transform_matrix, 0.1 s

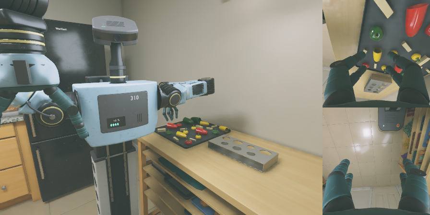R 381 -250 1219, 0 0 -100, 0 100 0, 112, tips 19 -66 131, 19 66 131, -19 66 131, -19 -66 131. L -182 437 991, 28 7 -96, -37 93 -4, 47, tips 19 32 131, 19 -31 131, -19 -31 131, -19 31 131. Base. Camera 717 -216 1330, -82 52 -23, 54 84 -1
right matrix: -1.000 0.000 -0.001 0.381 0.000 1.000 0.002 -0.250 0.001 0.002 -1.000 1.219; gripper: 0.112; thumb: 0.019 -0.066 0.131; index: 0.019 0.066 0.131; middle: -0.019 0.066 0.131; ring: -0.019 -0.066 0.131
left matrix: -0.887 -0.370 0.276 -0.182 -0.365 0.928 0.072 0.437 -0.283 -0.037 -0.959 0.991; gripper: 0.047; thumb: 0.019 0.032 0.131; index: 0.019 -0.031 0.131; middle: -0.019 -0.031 0.131; ring: -0.019 0.031 0.131
base: 0.000 0.000 0.000

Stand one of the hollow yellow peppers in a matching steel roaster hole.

right matrix: -1.000 0.000 0.000 0.381 0.000 1.000 0.002 -0.250 0.000 0.002 -1.000 1.219
left matrix: -0.881 -0.370 0.295 -0.178 -0.351 0.929 0.118 0.444 -0.317 0.001 -0.948 0.964
